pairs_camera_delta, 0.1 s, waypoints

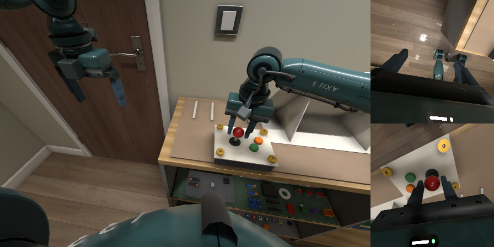R 167 26 452, -1 72 69, -95 -23 22, 41. L -226 -66 386, 0 72 69, 99 11 -12, 110. Base. Camera 436, 0 -72 -69

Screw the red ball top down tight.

R: position x=+0 y=+0 z=+0 rotation rx=-0.3 ry=+0.3 rz=-0.1 | L: position x=+0 y=-1 z=+0 | base forward=+0 left=+0 turn_left=+0.0
